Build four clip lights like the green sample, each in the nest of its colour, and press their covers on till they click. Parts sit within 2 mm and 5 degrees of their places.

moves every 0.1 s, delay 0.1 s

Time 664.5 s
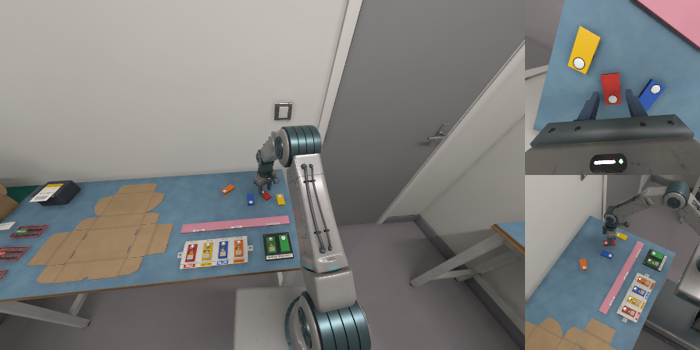C543 R509675405500600499422500437048e526558340

hold
hold
hold
R500505500
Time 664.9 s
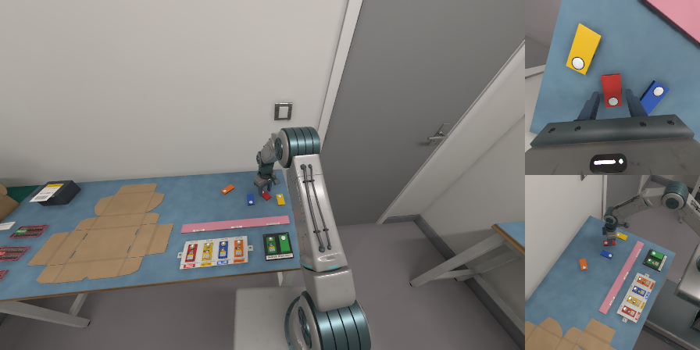C542 R509676405500600500422500437048e526559341

R501510500
R501511500
R500508500
R500505500
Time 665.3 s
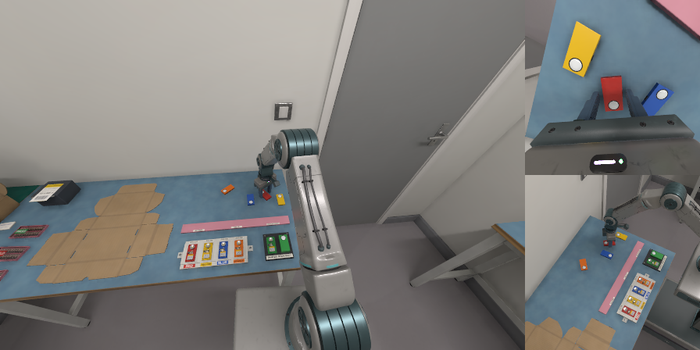C543 R509680405500600500422500437048e525561342

hold
hold
R500499500500500500480
hold
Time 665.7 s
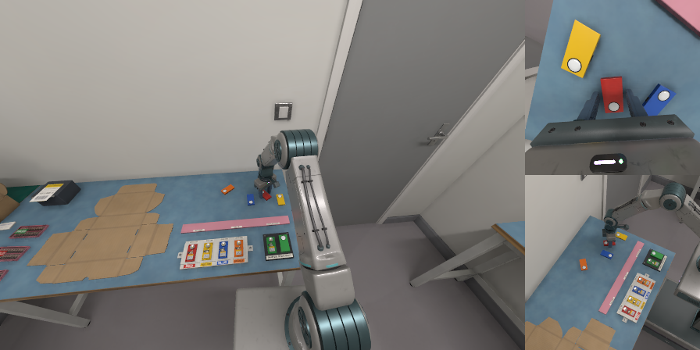C542 R509681405500600500422500437046e525562342

hold
hold
R500500500500500500492
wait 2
R500494500
R499487498
R492484492501502500500
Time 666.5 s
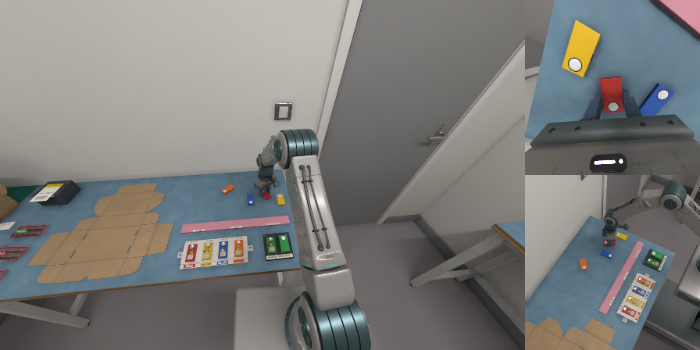C543 R509679405500600500422500437036e525562342

R484484483500504500500
R473487471500506500500
R465489463500508500500
R459491457500509500500
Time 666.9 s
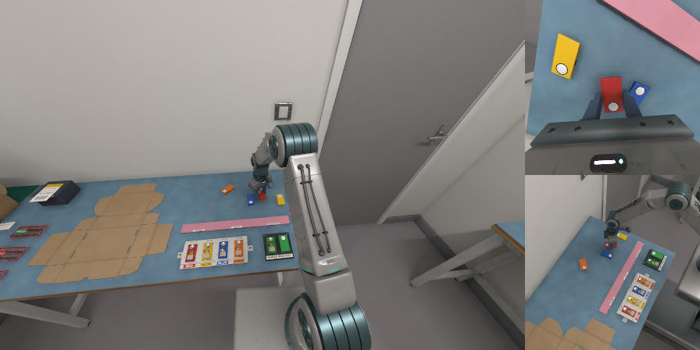C543 R501673397500600500419500442036e522555336

R457492456499509500500
R457493455499510500500
R457494454499510500500
R457495454500510500500
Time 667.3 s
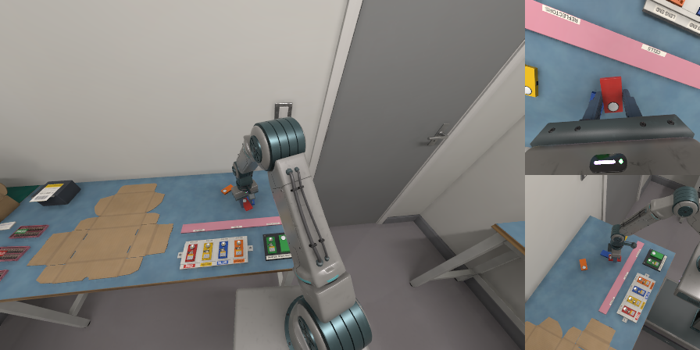C543 R483670379500600500411500454036e511548326

R457496455500509500500
R457497454499509500500
R457497454499510500500
R457499454500510500500
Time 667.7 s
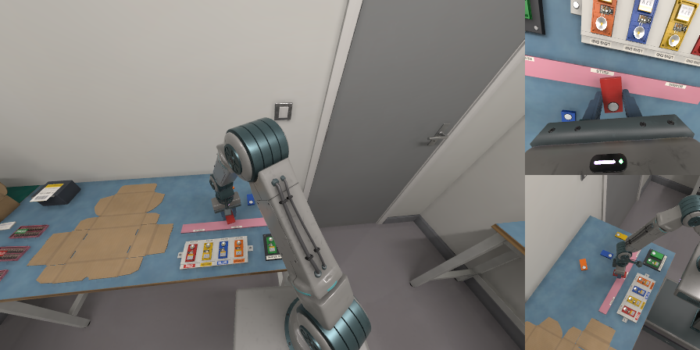C542 R465669360500600500406500466036e501543315

R456500455500510500500
R456501455500510500500
R457501455500509501500
R459502457500509501500
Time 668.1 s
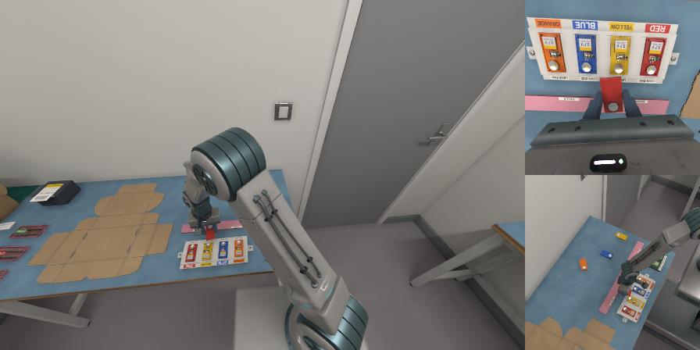C543 R447669342501600500402501480036e490543304

R464504461499508500500
R472507471499506500500
R481509480500504500500
R491510490
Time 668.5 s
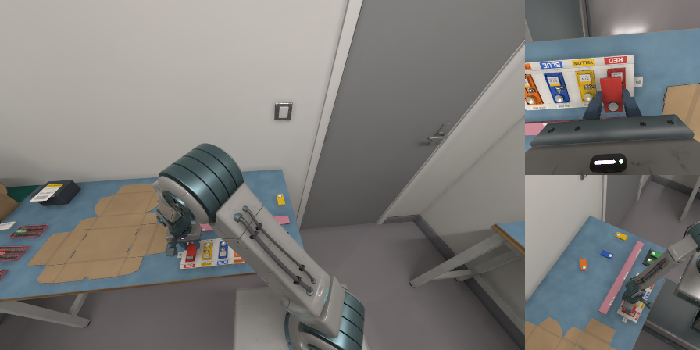C542 R433671328500600500401500490036e481545295

R497510496500501500500
R500507500
hold
hold
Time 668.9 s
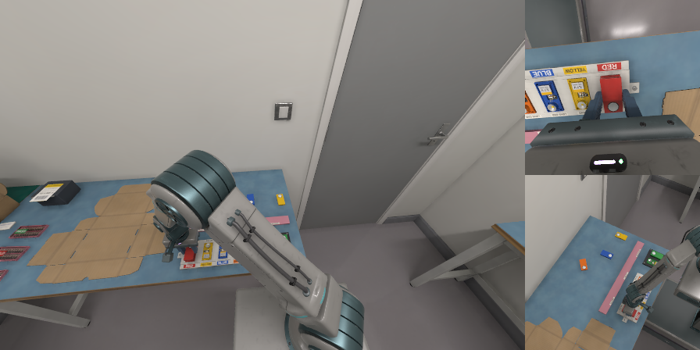C543 R432674327500600500400500492036e478547294

hold
R501503500
R500505500
R500505500
R500504500
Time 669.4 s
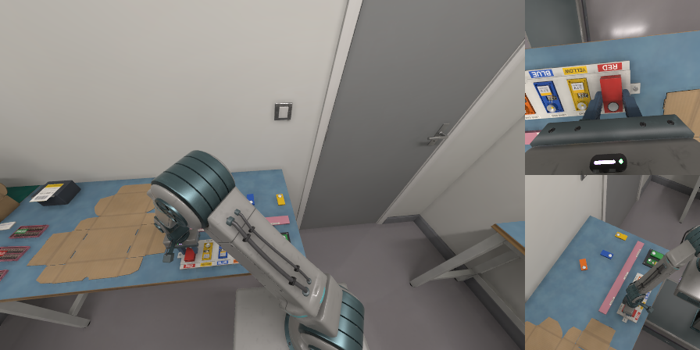C542 R432675327500600500400500492036e478548295

hold
hold
hold
R500502500
R500504500
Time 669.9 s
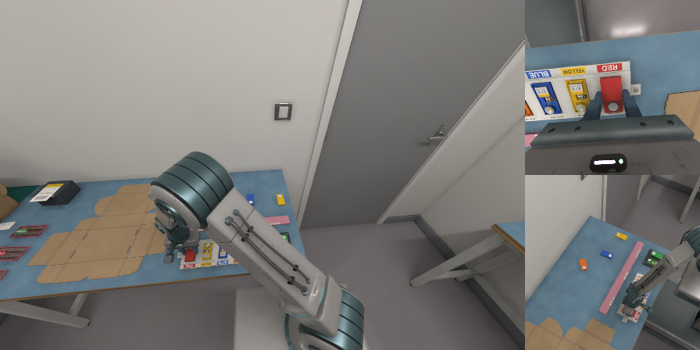C542 R432676327500600500400500491036e477549295

R500505500
R500507500
R500509500
R500510500
R500510500
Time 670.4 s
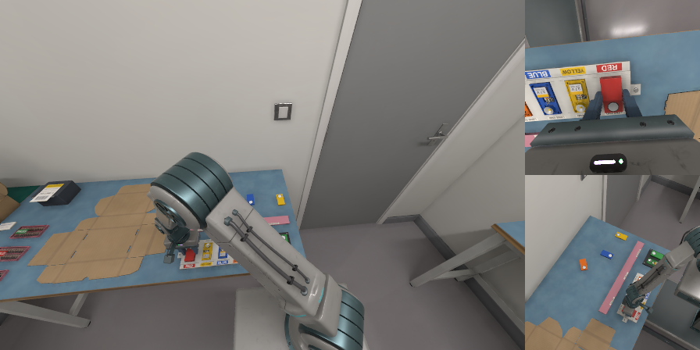C542 R431677327500600500400500492036e476549296

hold
hold
R500505500
R501500500500500500512
R501499500
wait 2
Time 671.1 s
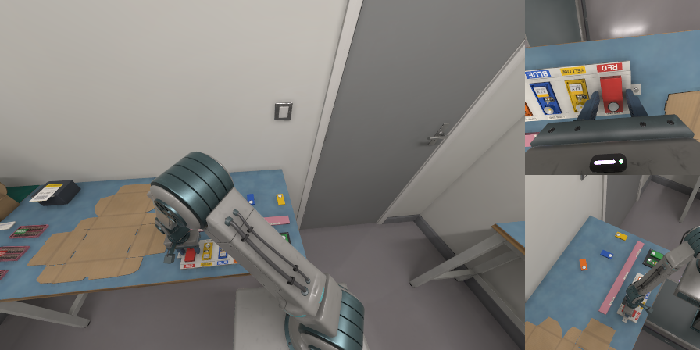C543 R432676327500600500400500491048e477548295

hold
hold
R500494500
R501487501
R510482507
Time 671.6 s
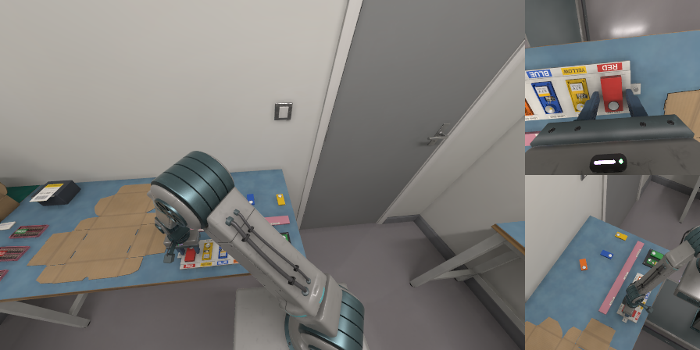C543 R432675327500600500400500491048e477548295

R521481515
R535483526
R545486533
R552489538
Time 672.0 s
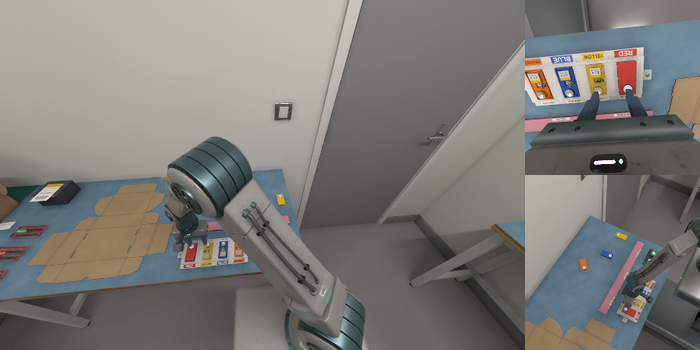C542 R442668334500600500400500491048e485543296

R554491540
R555494541500499500500
R555495541
R555497541
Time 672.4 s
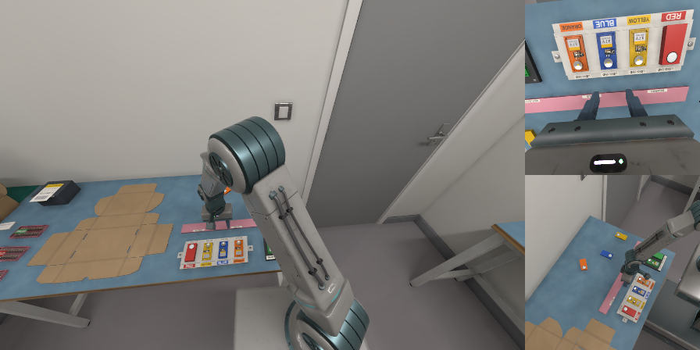C542 R464665350500600500400500491048e497538304

R556498541
R556500541
R555501541
R555503541500499499500
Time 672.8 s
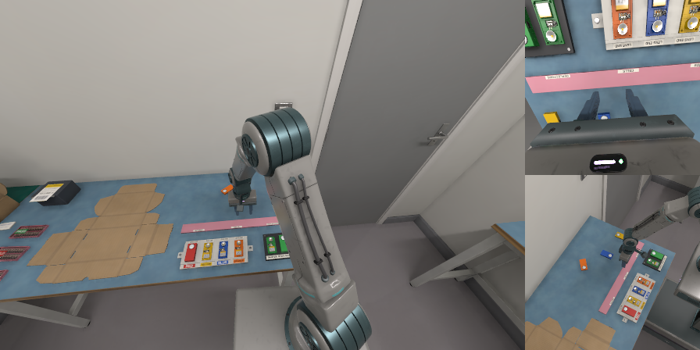C542 R487664366499600500400499490048e509538312

R555505541
R555507541
R555508540
R552510538501500500500
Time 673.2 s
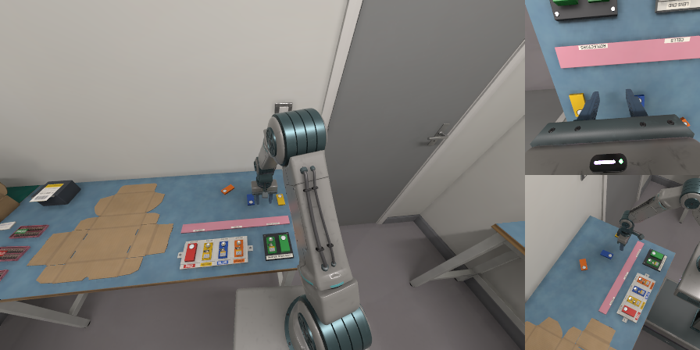C542 R510666382500600499401500489048e520542323

R547512535
R536516527
R525518518500499500500
R512517509
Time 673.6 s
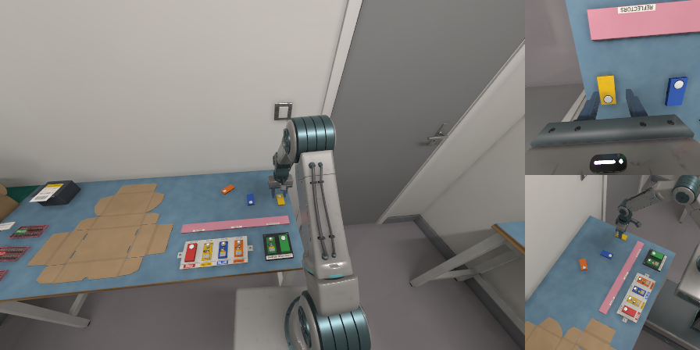C543 R527672395500600500401500489048e529549332

R504513503
hold
R499502499
hold
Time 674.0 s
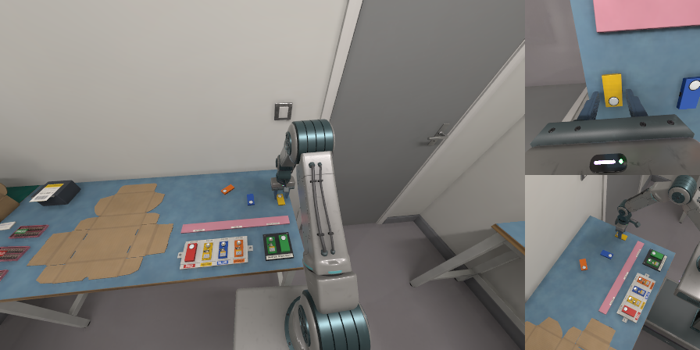C543 R529676396500600500401500488048e531553336

hold
R500505500
R500510500
R500512500500501500500
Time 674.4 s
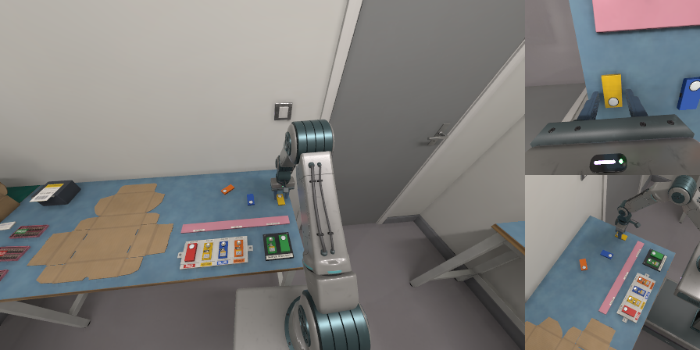C542 R529677396500600500401500489048e531553337

R500509500
R500505499
hold
hold
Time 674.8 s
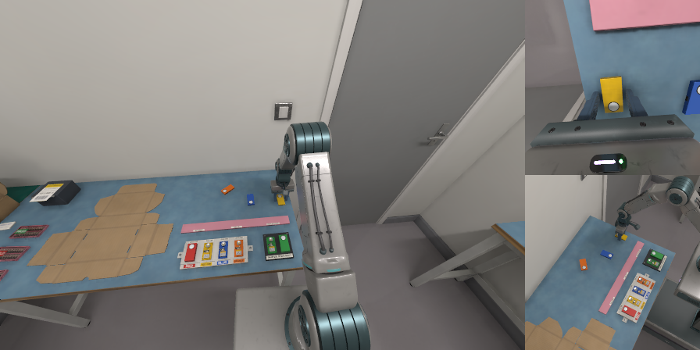C543 R529681396500600500401500489048e531555338

R500500500500500500480
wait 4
R500500500500500500492
hold
hold
R500493500
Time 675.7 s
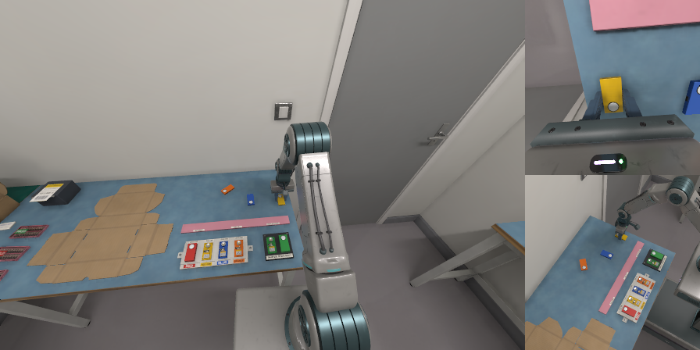C542 R529681396500600500401500489036e531555338

R499487499
R491483492
R481484483
R467486472
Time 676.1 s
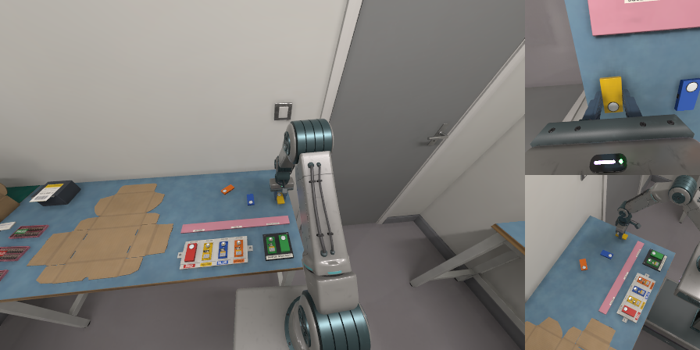C543 R527676394500600500401500489036e530552336

R457488463
R451490457
R449491456
R448493455500501500500
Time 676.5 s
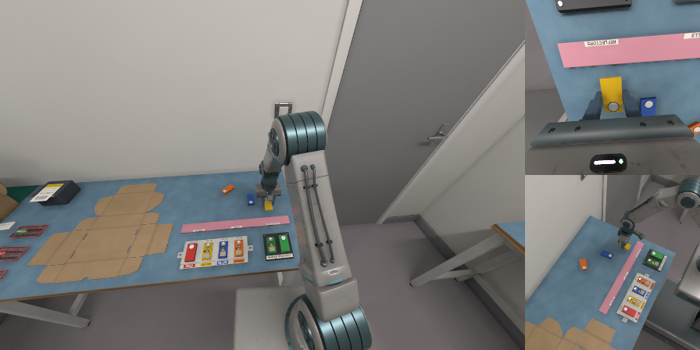C542 R509671379500600500401500489036e521544326

R448495455
R448496455
R448497455
R448498455499501500500
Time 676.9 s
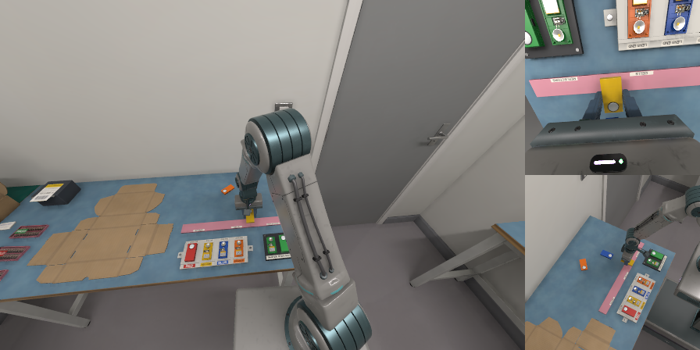C542 R488669362500600501400500490036e510539315

R448499455
R448500455
R449501455
R451503458e472503474
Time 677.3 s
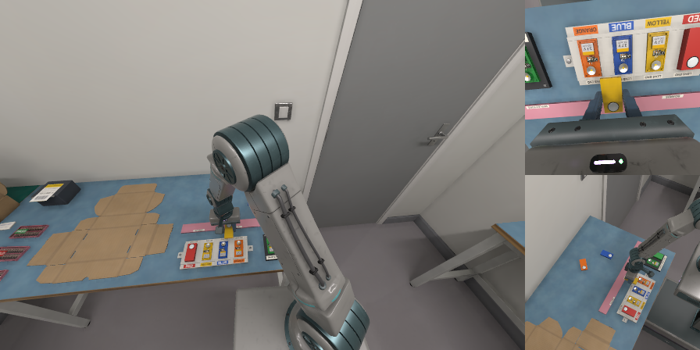C542 R466669343501600500400501491036e499538305

R456504462
R466507471500501501500
R477509480
R489511490
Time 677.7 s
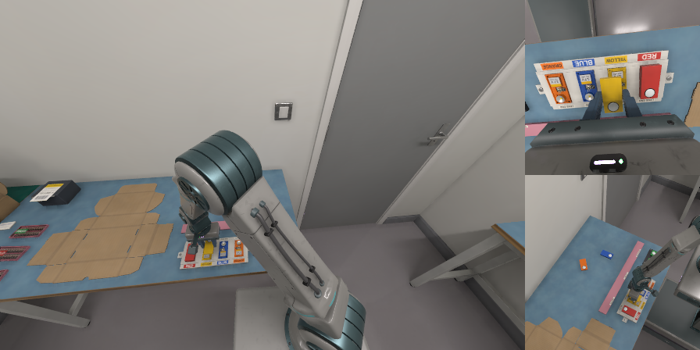C542 R450671330500600500400500492036e488540296

R496511496
R500507500
hold
hold
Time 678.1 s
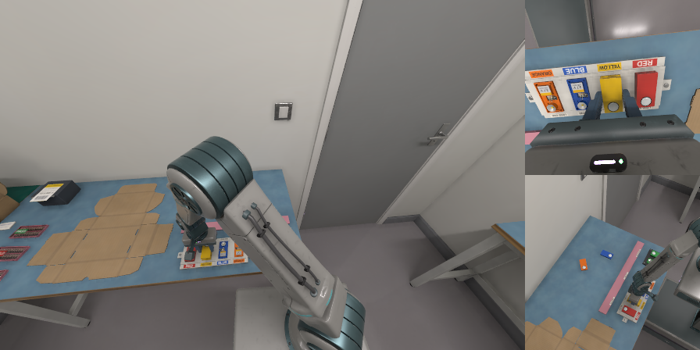C543 R448674328500600500400500492036e485542296

hold
R500502500
R500504500
R500505500
R500504500
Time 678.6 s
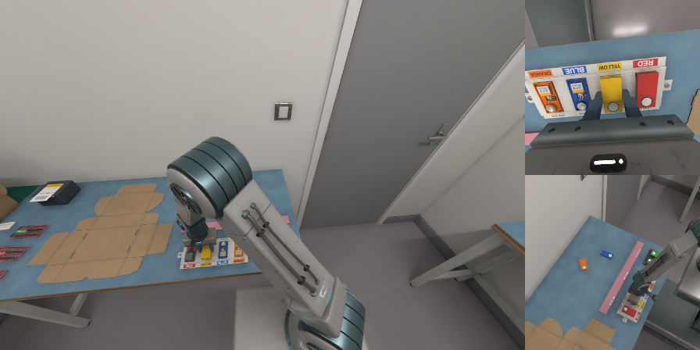C542 R448675328500600500400500492036e484543296

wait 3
R501502500
R501504500
R501506500
R501507500
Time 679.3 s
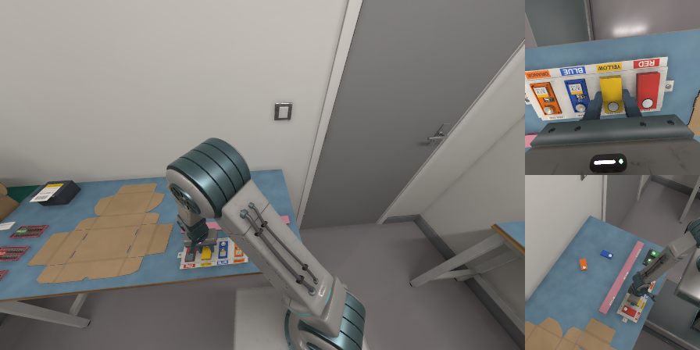C542 R447677328499600500400499492036e484543297

R500509500
R500511500
hold
hold
R500505500
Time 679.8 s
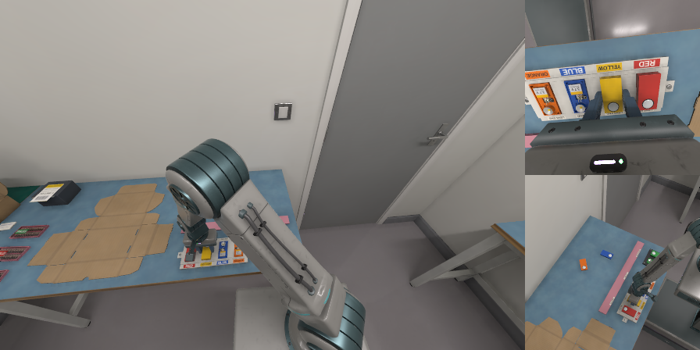C542 R447677328500600500400500492036e483544297

R501501500500500500512
R501500500
hold
R500499500
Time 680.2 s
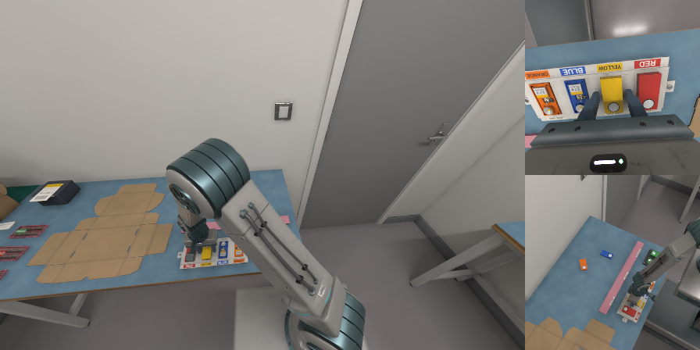C542 R448677328500600500400500492048e484543297

hold
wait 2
R500493500
R501487501
R506485509
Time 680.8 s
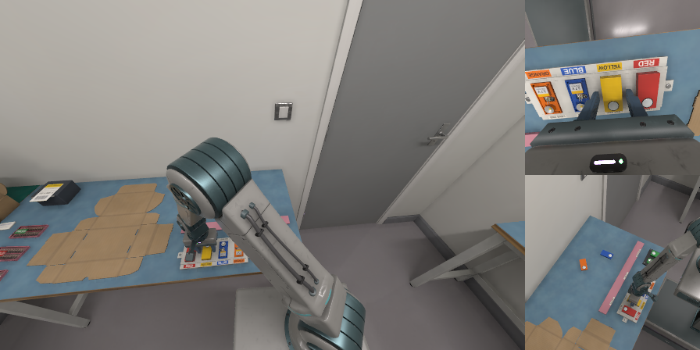C543 R448675328500600500400500492048e484543296

R512488519
R519491533
R524492542500499500500
R528494549
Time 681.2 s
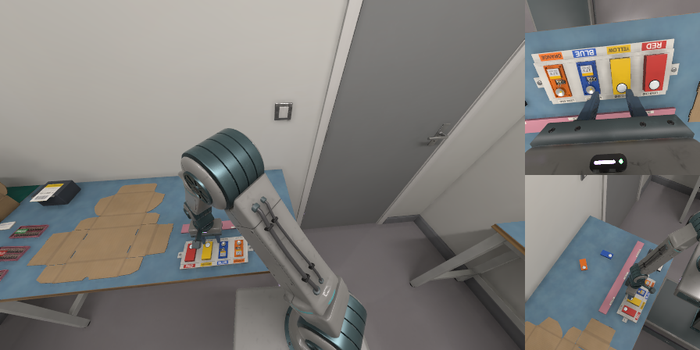C542 R454670337500600500400500492048e489540299

R530496551500499500500
R531498552500499499500
R531499552
R531500552500499500500
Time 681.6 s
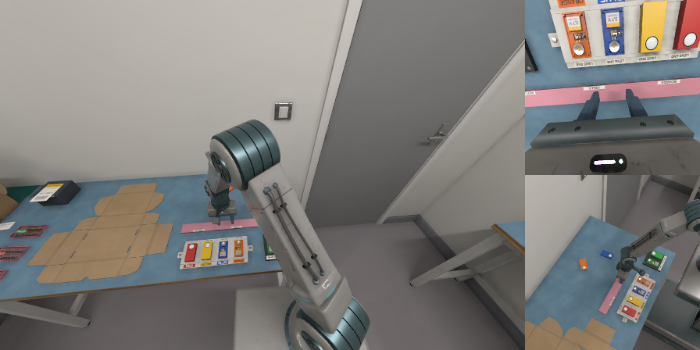C542 R466669358500600500400500490048e496542309

R531501552
R531502552500499500500
R529504551
R528506549501499500500
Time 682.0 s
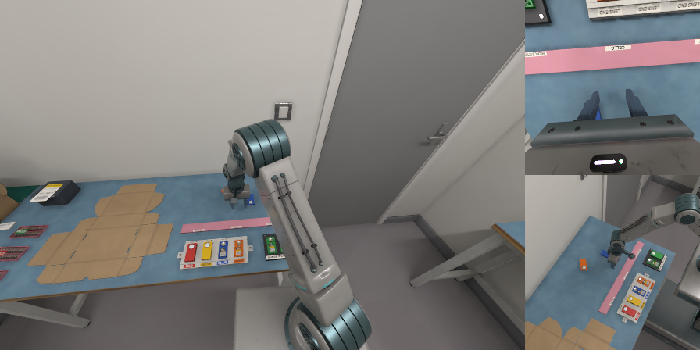C542 R479669379500600500401500489048e503547321

R526507544
R520509534
R513511523500500500500
R506512511
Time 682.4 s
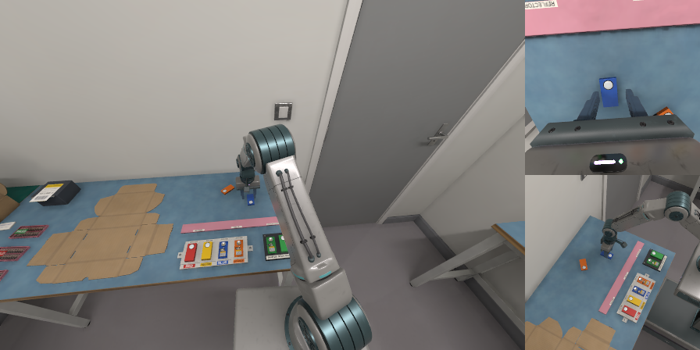C543 R488673395500600500401500488048e508554331

R502510504
R500506500
hold
hold
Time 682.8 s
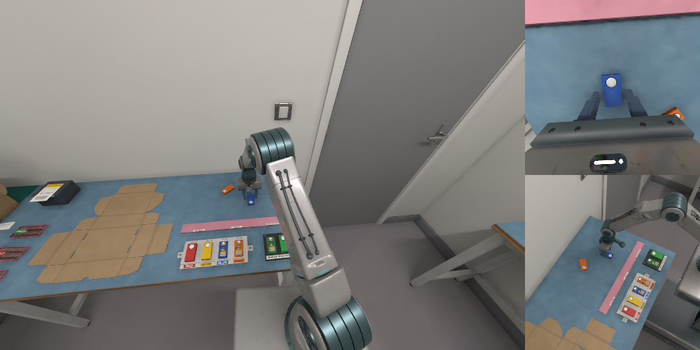C542 R490676397500600500401500488048e509558335

R500500499
R500501499
R500505500
R501509501
R501511501
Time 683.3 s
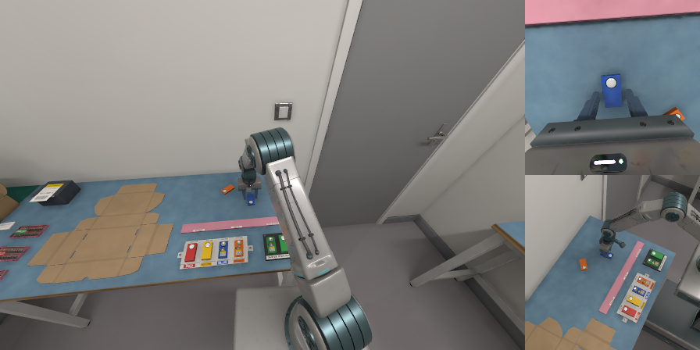C542 R489677397500600500401500488048e509558335

R500509500
R500505500
R500502500
hold
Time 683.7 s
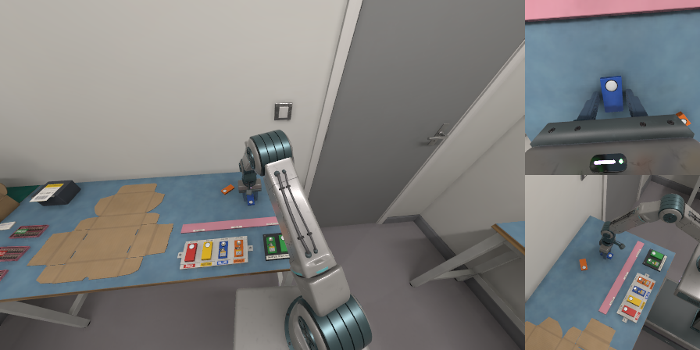C543 R490681397500600500401500488048e508560336

R500500500500499500480
hold
R500500500500500500500
hold
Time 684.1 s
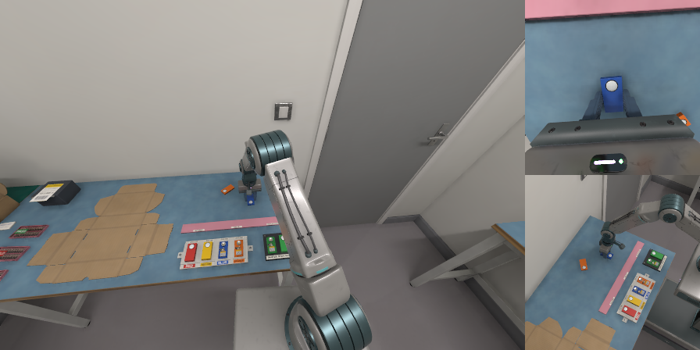C542 R490681397500600500401500487036e508561336

hold
R500500500500500500492
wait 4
R500493500
R500487499500498500500
R498483492500490500500
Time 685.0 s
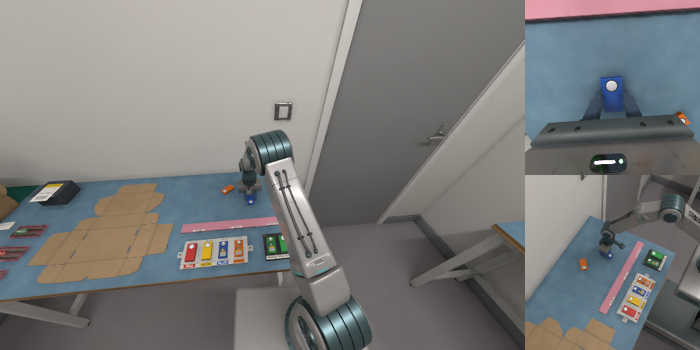C543 R490679397500600500401500488036e508560336

R495484483500479500500
R490485472500465500500
R487488464500454500500
R485490459500446500500
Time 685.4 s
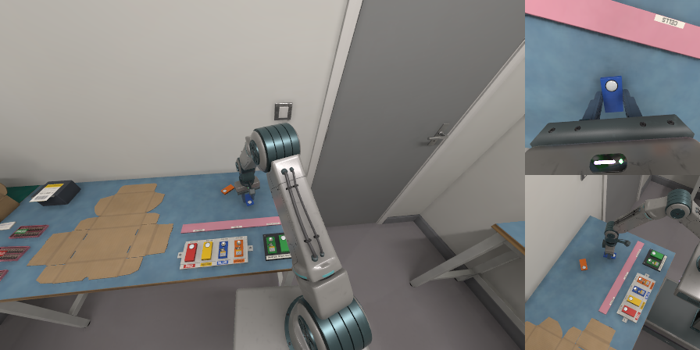C542 R486673389500600500412500453036e511553332

R484492457500443500500
R484493456500442499500
R484494455500442499500
R484495455500442500500
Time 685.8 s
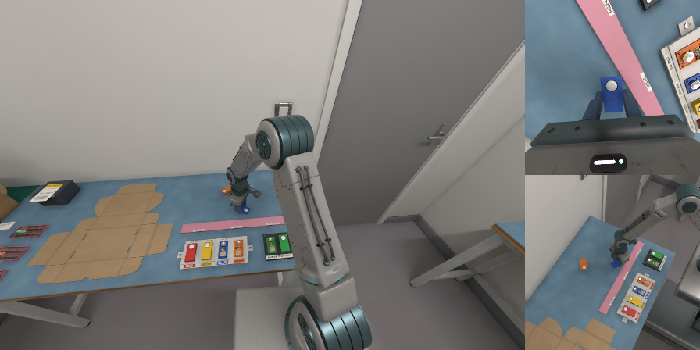C542 R480670372500600500473501404036e515545325

R484497456500442500500
R485498456500442500500
R484499456499443500500
R484500456499443500500
